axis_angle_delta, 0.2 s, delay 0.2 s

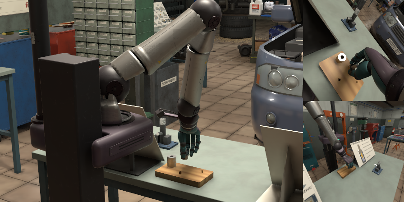R 459 19 919, -9 -1 -100, 86 51 -8, 18, tips 15 28 125, 22 59 126, 4 62 126, -13 54 122, -28 55 109. Base. Camera -969 -989 1619, 75 61 -27, 63 -78 -2

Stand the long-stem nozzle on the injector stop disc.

position: 0.5 1.1 3.0; rotation: -0.07 0.99 -0.16 19.5; gripper: 0.3; thumb: 0.2 1.6 -0.4; index: -0.1 -1.1 -0.4; middle: 0.0 -0.5 -0.2
